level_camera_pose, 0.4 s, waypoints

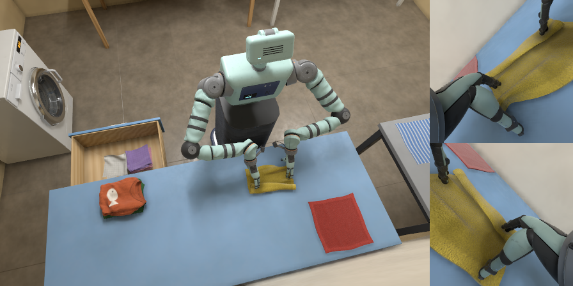R 219 1328 421, 8 100 -3, 22 -5 -97, 81, tips 13 -11 103, 18 90 104, 3 93 105. L 388 1331 478, -6 100 -1, -21 -1 98, 81, tips 12 10 103, 18 -90 104, 4 -94 105. Base. Camera 2147, 0 90 43, 100 0 0
R555832355508600497522495403081t500500500i500500500m500500500 L597833369494600499479499598081t500500500i500500500m500500500 B500500500

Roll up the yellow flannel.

R555828355507600500522498402077t500503501i500499501m500495501 L597829369493600500479498598081t500499501i500503501m500506501
